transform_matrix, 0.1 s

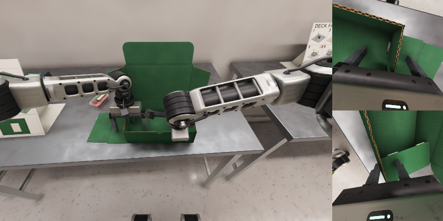R 384 -49 78, 36 -10 -93, 93 4 35, 43. L 428 152 17, -27 -1 -96, -3 100 0, 110. Base. Head 0 48. Camera 116 -1 479, 67 0 -74, 0 -100 0
right matrix: -0.004 0.935 0.355 0.384 0.994 0.043 -0.101 -0.049 -0.109 0.353 -0.929 0.078; gripper: 0.043
left matrix: -0.961 -0.027 -0.275 0.428 -0.025 1.000 -0.008 0.152 0.275 -0.001 -0.961 0.017; gripper: 0.110
base: 0.000 0.000 0.000
head: -0.001 0.839

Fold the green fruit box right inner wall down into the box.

right matrix: -0.003 0.979 0.204 0.388 0.996 0.021 -0.089 -0.051 -0.091 0.203 -0.975 0.055; gripper: 0.042
left matrix: -0.951 -0.028 -0.307 0.423 -0.028 1.000 -0.004 0.153 0.307 0.004 -0.952 0.002
